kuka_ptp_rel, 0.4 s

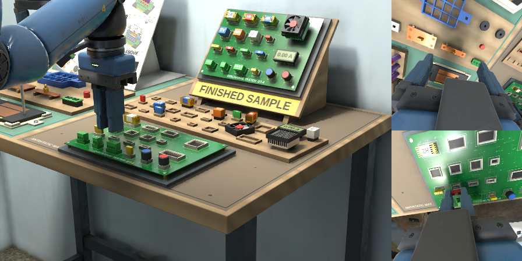R joints -10 -11 117 0 -106 16, 356 -164 873, 0 0 -100, -9 -100 0, 18. L joints -5 16 101 0 -111 13, 532 174 956, 9 -1 -100, 14 -99 2, 94. Torso joints 747. Base. Camera -413 -874 1217, 78 53 -33, 56 -83 -2

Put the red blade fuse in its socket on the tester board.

R: PTP_REL {A1 -0.08, A2 0.15, A3 -1.33, A4 0.02, A5 1.14, A6 -0.40}
R: GRIP(0.0)
L: PTP_REL {A1 0.00, A2 0.05, A3 -0.11, A4 0.00, A5 0.03, A6 0.00}
